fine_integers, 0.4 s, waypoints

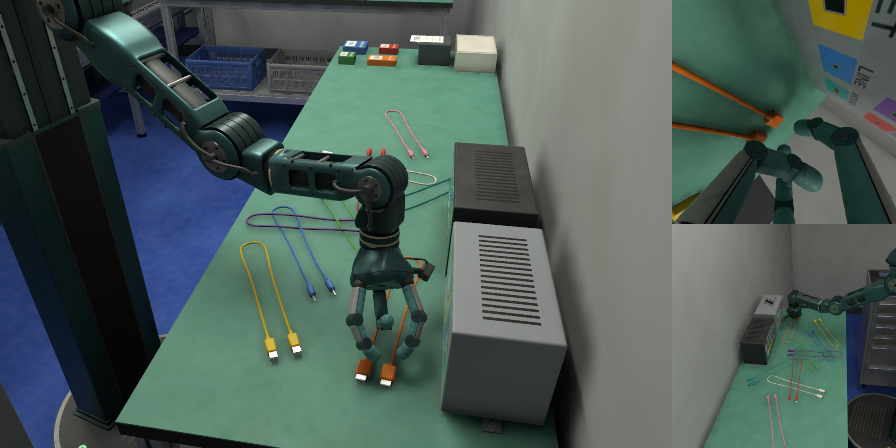R 688 -149 889, 37 -66 -65, 32 -57 76, 33, tips 0 29 106, 19 11 152, -19 11 152. Base. Camera 868 -692 1488, -36 75 -56, 91 42 -1
68758,-14859,88912,22215,5749,2610,3277,0,2912,10638,1944,1123,15230,-1947,1124,15230,0,0,0

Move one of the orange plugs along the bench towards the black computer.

68761,-14857,88828,22217,5753,2602,3809,0,2902,10644,2344,1323,15230,-2347,1324,15230,12,0,3
